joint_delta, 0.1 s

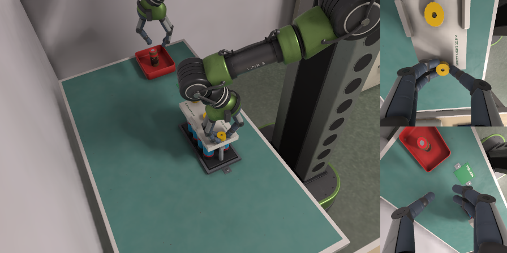R joints 7 -22 104 -22 -47 -145, 368 -286 901, 0 0 -100, -85 53 0, 34, tips 0 -26 145, 12 25 147, -12 25 147. L joints -19 0 72 5 -111 7, 345 118 831, 1 -1 -100, -98 22 -1, 16, tips 0 17 145, 12 -16 146, -12 -15 146. Torso joints 829. Base. Camera 635 618 1557, -24 -60 -76, -90 43 -6

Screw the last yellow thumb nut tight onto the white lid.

R501500500501500499499t500500500i500500500m500500500 L418492508277528170485t500484493i500513495m500511496 B500500500
